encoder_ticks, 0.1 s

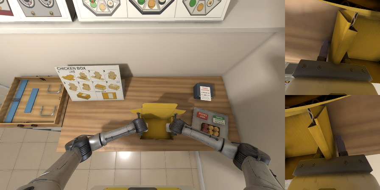R joints 16 41 -70 104 29 -73 65, 285 -206 32, 0 -4 -100, -2 -100 4, 26. L joints 19 16 -74 92 23 -83 69, 289 15 32, 0 1 -100, -2 -100 -1, 26. Torso joints 613. Base. Head 0 69. Camera 216 0 886, 36 0 -93, 0 -100 0
2233,2519,1246,3226,2380,1216,2782,26,2265,2230,1207,3094,2306,1100,2834,26,613,0,0,2048,2049,2831

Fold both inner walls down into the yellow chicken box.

2231,2508,1242,3201,2368,1216,2787,26,2266,2221,1201,3067,2297,1100,2833,26,610,0,0,2048,2049,2830
